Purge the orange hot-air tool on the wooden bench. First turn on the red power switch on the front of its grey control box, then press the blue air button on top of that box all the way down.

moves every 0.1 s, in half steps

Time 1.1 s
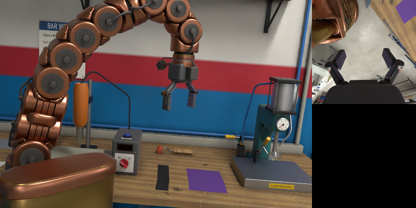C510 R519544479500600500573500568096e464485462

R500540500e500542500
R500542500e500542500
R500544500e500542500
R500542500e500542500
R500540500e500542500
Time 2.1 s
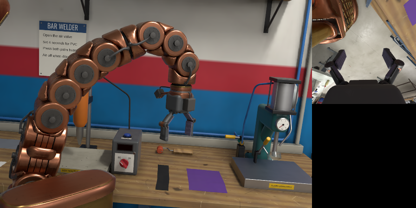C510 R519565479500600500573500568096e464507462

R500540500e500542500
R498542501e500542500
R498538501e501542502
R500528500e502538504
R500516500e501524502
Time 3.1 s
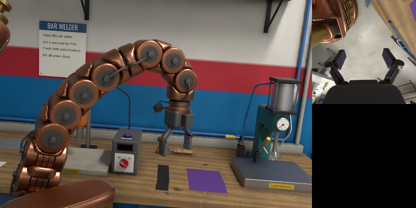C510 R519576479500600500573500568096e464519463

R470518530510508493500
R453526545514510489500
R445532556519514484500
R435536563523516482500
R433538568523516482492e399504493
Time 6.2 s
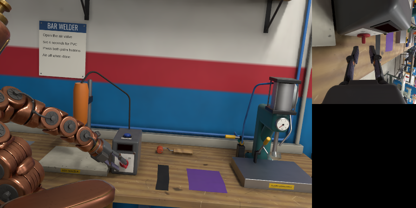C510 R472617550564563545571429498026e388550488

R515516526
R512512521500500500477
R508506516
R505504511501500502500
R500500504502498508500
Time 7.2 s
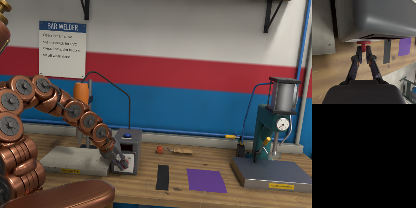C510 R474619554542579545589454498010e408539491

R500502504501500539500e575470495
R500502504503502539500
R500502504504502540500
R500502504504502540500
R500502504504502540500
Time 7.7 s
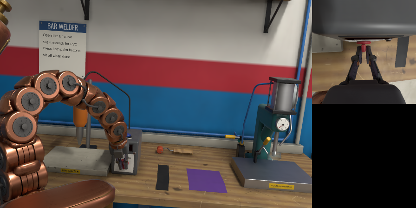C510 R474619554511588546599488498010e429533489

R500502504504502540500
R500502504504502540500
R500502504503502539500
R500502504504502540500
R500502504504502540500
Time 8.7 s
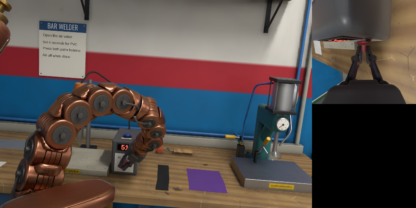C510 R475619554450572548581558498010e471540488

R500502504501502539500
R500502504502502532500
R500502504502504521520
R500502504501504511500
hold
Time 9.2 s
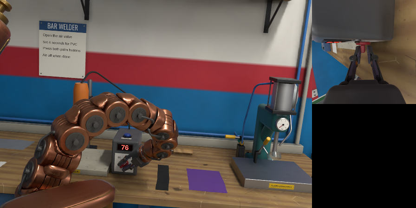C510 R475620555436560549567574498017e484547488

hold
hold
hold
hold
hold
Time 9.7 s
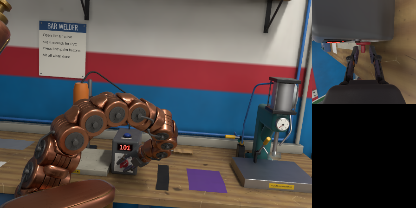C510 R475620555436560549567574498030e484547487

R507484483
R514468469500500496500
R517446465500500482500
R516432472500500469488
R510420484500500462500
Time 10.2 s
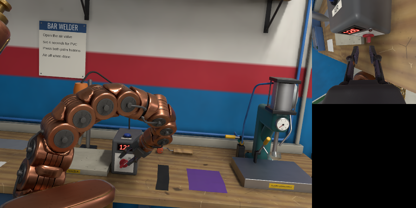C510 R478609548444567549576565498030e477539481

R503420501500500462470e414438497
R496422520500500462500e413446513
R494428534500500464500e417458522
R493436550500500464500
R489444561500500462500
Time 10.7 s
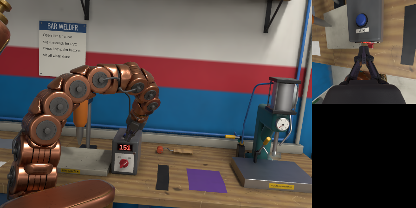C510 R477588556473583549594533497000e455526484

R489458570500500464500
R490470576502502463500
R493486572503502465500
R493500563501500470500
R498516552501500479500
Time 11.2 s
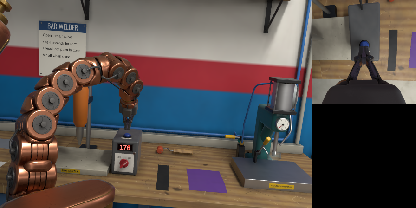C510 R475583574498587549600503498000e439525496

R499528538501502488500
R501532520502502495500
R502532508
R500528500
R501522497
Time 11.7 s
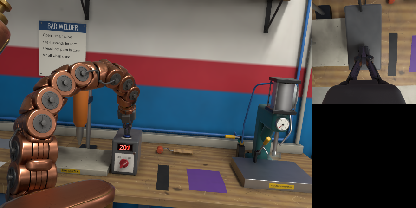C510 R475590577502586550600500497000e436527501

R502514499
hold
hold
R501492497498500501540
R501466493498500501540
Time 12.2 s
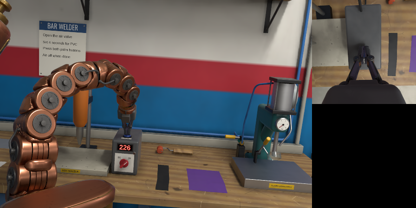C510 R475588577502586550600500497006e436527500

R500434478498500501540e495480485
R498418463498500501540
R500422453500500500540
R499438452500500500540
R500458458500500500540
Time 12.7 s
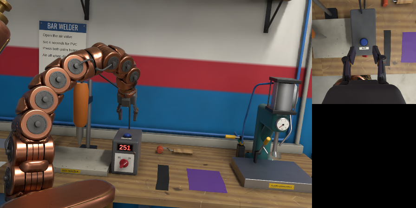C510 R475570567502586550600499496051e434521492

R498472468498498501540
R500484482498500501540
R501494493
R500500500500500500500
R500500500
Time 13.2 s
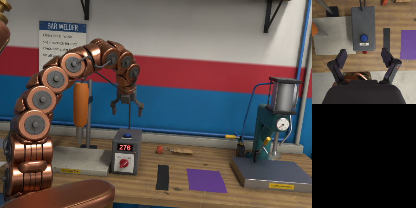C510 R475568564502587550600500497095e434519489

hold
hold
hold
hold
hold
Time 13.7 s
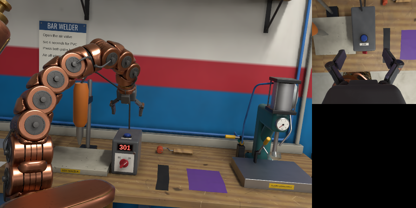C510 R475568564502587550600500497096e434519489

hold
hold
hold
hold
hold
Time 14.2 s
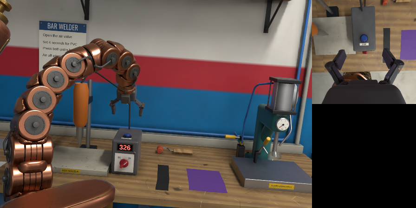C510 R475568564502587550600500497096e434519489

hold
hold
hold
hold
hold
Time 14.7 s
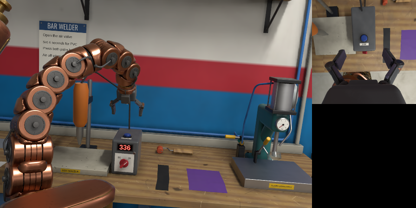C510 R475568564502587550600500497096e434519489

done
